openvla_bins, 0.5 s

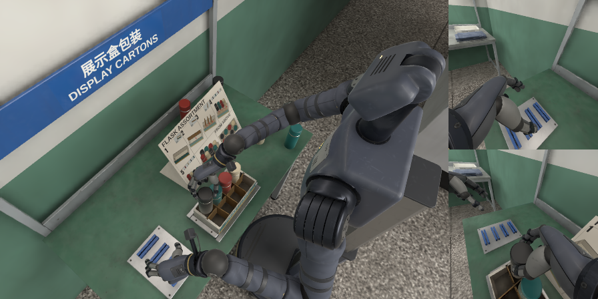R -71 164 1066, -1 88 48, -100 3 -7, 49, tips 15 13 125, 23 76 126, 6 78 125, -10 43 56, -22 42 50. L -194 335 929, -40 -5 92, 82 -47 33, 86, tips 15 3 124, 24 -97 126, 7 -97 125, -10 -40 66, -22 -39 60. Base. Camera 2024, 4 -53 -85

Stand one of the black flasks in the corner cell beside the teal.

127 153 167 128 127 129 89 128 128 128 128 128 128 128 128 128 128 128 128 128 128 128 128 128 128 128 128 128 227 128 128 128 128 128 128 128 128 128 128 128 128 128 128 128 128 128 128
